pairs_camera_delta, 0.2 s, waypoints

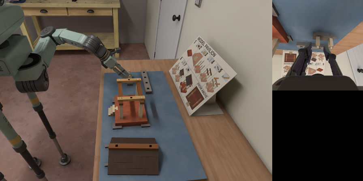R -71 -106 988, 59 49 65, -28 -62 73, 38. Base. Camera 670, 3 -76 -65

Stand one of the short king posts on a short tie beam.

position x=+0 y=+4 z=+3 | base forward=+0 left=+0 turn_left=+0.0
